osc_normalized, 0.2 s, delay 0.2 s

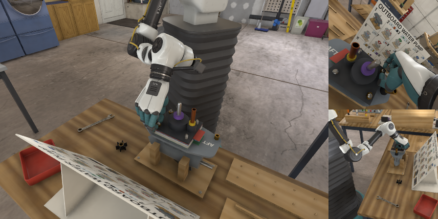R 428 -450 192, 0 0 -100, 65 -76 0, 7, tips 18 30 107, 19 62 107, 6 43 72, -10 40 65, -21 39 58. Base. Camera 797 -609 562, -71 35 -61, 44 90 1

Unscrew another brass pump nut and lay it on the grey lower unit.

[-0.003, -0.004, -0.005, 0.006, -0.005, -0.003, 1.00, 0.005, -0.012, -0.008, -0.001, -0.005, -0.011, 0.000, 0.000, 0.000, 0.000, 0.006, -0.003, 0.000, 0.000, 0.000, 0.000, 0.000, 0.000]
